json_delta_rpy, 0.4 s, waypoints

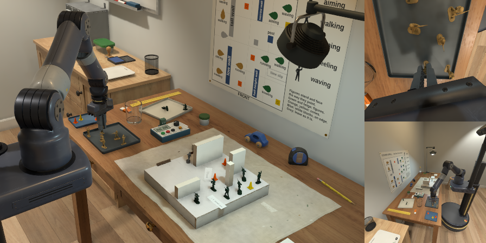R 427 389 37, 0 -1 -100, -95 -31 0, 9. Base. Camera -243 -1059 861, 54 71 -45, 80 -60 2

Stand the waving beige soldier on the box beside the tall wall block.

{"arm": {"position": {"x": 2.2, "y": -2.7, "z": 77.1}, "rotation": {"roll": -0.1, "pitch": 0.1, "yaw": 0.5}}, "base": {"forward": -0.1, "left": 0.0, "turn_left": 0.0}}
